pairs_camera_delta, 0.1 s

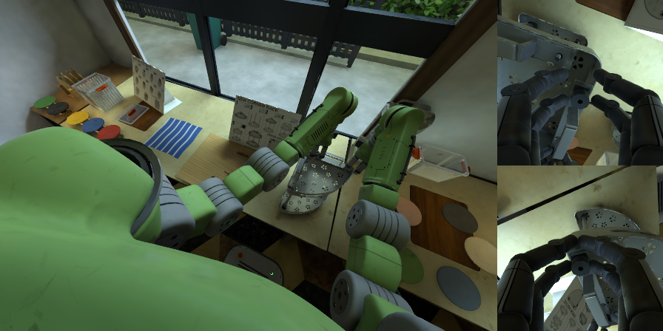R 431 7 683, 0 52 85, -71 60 -37, 0, tips 18 -10 144, 18 5 142, -18 18 146, -18 -17 146. L 281 -59 722, 1 52 85, 16 -84 52, 28, tips 18 22 147, 18 -22 147, -18 -23 147, -18 23 146. Base. Camera 903, 0 -53 -85

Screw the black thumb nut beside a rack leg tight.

R: position x=-7 y=+3 z=-2 rotation rx=-0.3 ry=+13.1 rz=+21.1 grip=+12 thumb thumb_x=+0 thumb_y=-6 thumb_z=+2 index index_x=+0 index_y=+8 index_z=+3 middle middle_x=+0 middle_y=-5 middle_z=-1 ring ring_x=+0 ring_y=+4 ring_z=-1 | L: position x=+0 y=+7 z=-3 rotation rx=-0.3 ry=-13.6 rz=-20.7 grip=-10 thumb thumb_x=+0 thumb_y=-5 thumb_z=+0 index index_x=+0 index_y=+5 index_z=+0 middle middle_x=+0 middle_y=+5 middle_z=+0 ring ring_x=+0 ring_y=-4 ring_z=+0 | base forward=+0 left=+0 turn_left=+0.0
